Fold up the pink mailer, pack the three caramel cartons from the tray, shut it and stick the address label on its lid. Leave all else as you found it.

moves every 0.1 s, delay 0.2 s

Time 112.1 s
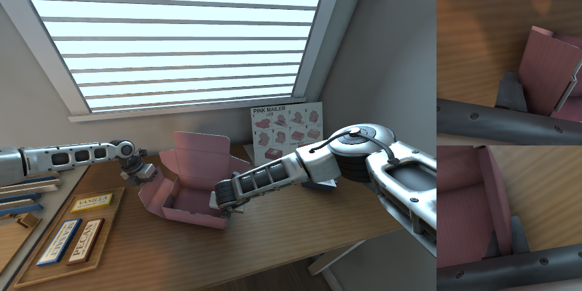C536 R511635328505593536599501484009e567542301 L438624340528596495595471484000e393542285

L513491499499500491500
L511494499499500497540
L510496500499500499540
L509498499500500500525e501496502
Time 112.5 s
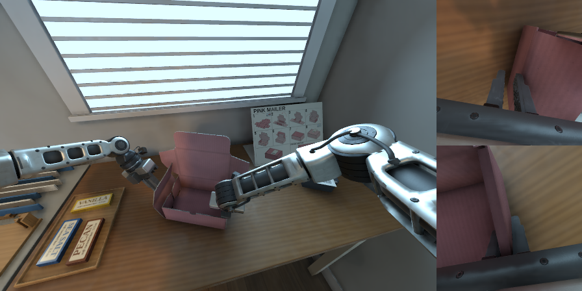C536 R511635328505593536599501484009e567542301 L445619339544589493588455486029e391544282

Le500496501
hold
hold
L500501501
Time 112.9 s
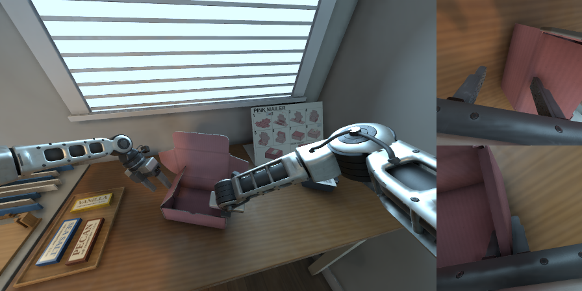C536 R511634328506593536599500484009e566542301 L448617338544589493588455486070e392542283

L503501500500500500492
L516501499
L530502497
L533505496
L528509495500501502495
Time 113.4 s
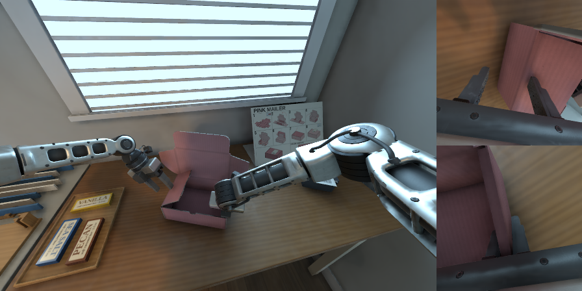C536 R511634328506593536599500484009e567542301 L452617338544589493588455486061e393542284

L515512498501501512500e517493517
L503514501504500524489
L497515503511498529500
L496517504518498527490
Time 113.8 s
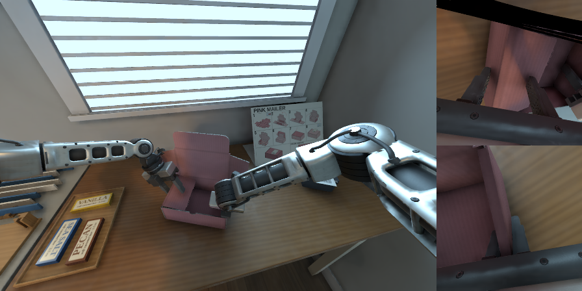C536 R511634328506593536599500484009e567541301 L462621336532594494593467484047e398542290

L494517505520498515493
L495518504519499502492
L494519502517500497500
L495516501514500497487
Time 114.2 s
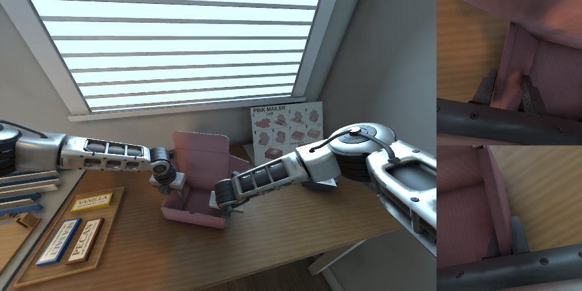C536 R511634328506593536599500484009e566541301 L460627338503598520599501484038e405536296

L493509501508500499500
L491508501502500500490
L490508501500499502490
L491508501500499503490
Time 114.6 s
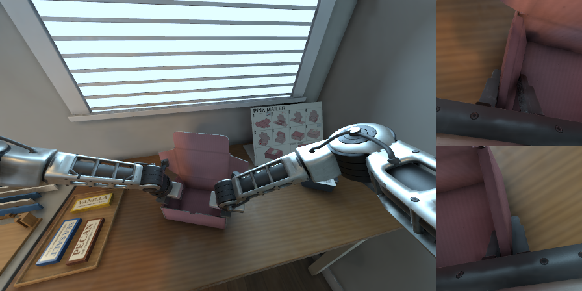C536 R511634329506593536599500484009e566542302 L459630338508592537599498483026e400540292

L492508501499499504490
L492509501499500504490
L493512501
L493516501
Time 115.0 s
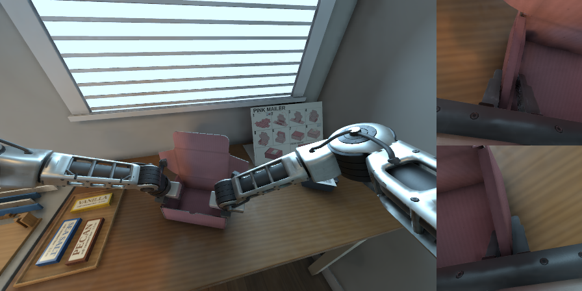C536 R511634329506593536599500484009e566542302 L459630338509592537599497483022e399540291

L493521500e506507504
L493525500e508509505
L493529500
L492532500
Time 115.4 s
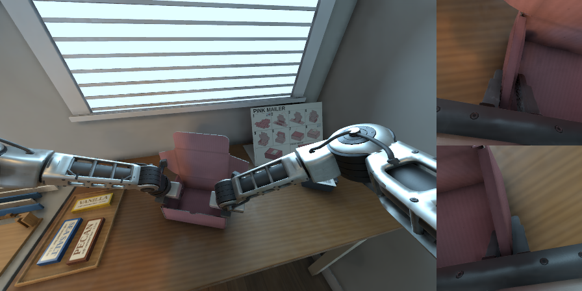C536 R511635329506593536599501484009e566542302 L459630339509592538598497483022e399541292

L492534500
L492535500
hold
L494527499496500502490
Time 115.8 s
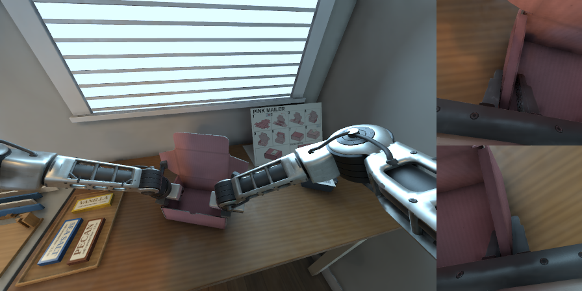C536 R511635329506593536599500484009e566542302 L458632339508591540599498483021e400542292

hold
hold
hold
hold
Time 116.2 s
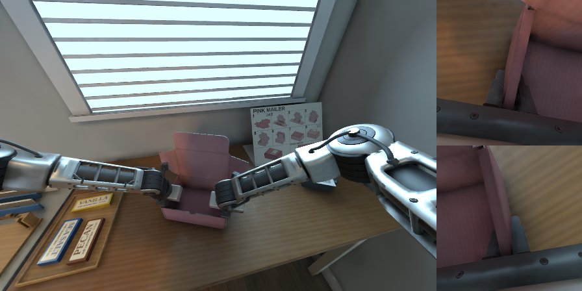C536 R511635329506593536599500484009e566542302 L458634339507592539599499484016e401543293

L495512498498501502510
L495503498498501502508
L496497500
L497494501
L500495501
